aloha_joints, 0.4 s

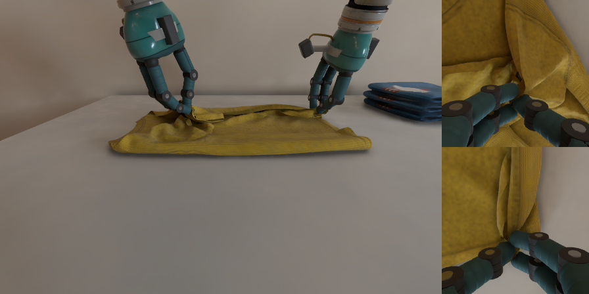R joints 99 70 -75 103 75 -72 60, 586 -224 838, 31 0 -95, 95 -1 31, 0, tips 0 -9 145, 12 3 146, -12 2 147. L joints 122 60 -97 112 -95 56 41, 519 71 859, 25 -21 -95, 72 -61 33, 0, tips 0 7 147, 12 -5 148, -12 -5 148. Torso joints 394. Base. Head 0 29. Camera 188 0 946, 88 0 -48, 0 -100 0
[2.122, 1.055, -1.689, 1.963, -1.656, 0.982, 0.712, 0.00, 0.000, 0.007, 0.147, 0.012, -0.005, 0.148, -0.012, -0.005, 0.148, 1.732, 1.220, -1.306, 1.804, 1.304, -1.264, 1.048, 0.00, 0.000, -0.009, 0.145, 0.012, 0.003, 0.146, -0.012, 0.002, 0.147, 0.394, 0.000, 0.000, 0.000, 0.000, 0.498]

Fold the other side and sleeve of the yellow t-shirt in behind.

[2.082, 1.102, -1.693, 2.024, -1.716, 0.917, 0.673, 0.00, 0.000, -0.008, 0.139, 0.012, 0.006, 0.142, -0.012, 0.007, 0.142, 1.699, 1.243, -1.312, 1.877, 1.220, -1.227, 1.118, 0.00, 0.000, 0.004, 0.139, 0.012, -0.006, 0.142, -0.012, -0.008, 0.141, 0.393, 0.000, 0.000, 0.000, 0.000, 0.498]
